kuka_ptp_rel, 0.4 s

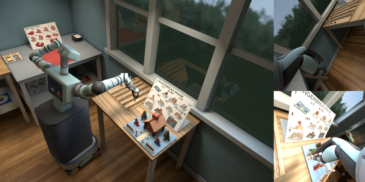R joints 44 135 -39 118 112 -82 111, 380 -536 204, -2 0 -100, 39 -92 -1, 4, tips 13 32 105, 18 48 105, 3 48 106. L joints -15 86 63 134 136 -97 44, 336 330 220, 0 0 -100, -88 48 0, 22, tips 12 -22 105, 18 -57 105, 4 -57 105. Torso joints 181. Base. Camera -579 -1328 1297, 60 48 -64, 66 -75 5

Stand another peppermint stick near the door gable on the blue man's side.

R: PTP_REL {A1 6.55, A2 4.67, A3 -17.20, A4 -4.75, A5 -1.69, A6 3.86, A7 -2.15}
R: GRIP(0.0)
L: PTP_REL {A1 -0.01, A2 -0.07, A3 -0.05, A4 0.01, A5 -0.04, A6 0.01, A7 -0.05}
L: GRIP(21.6)
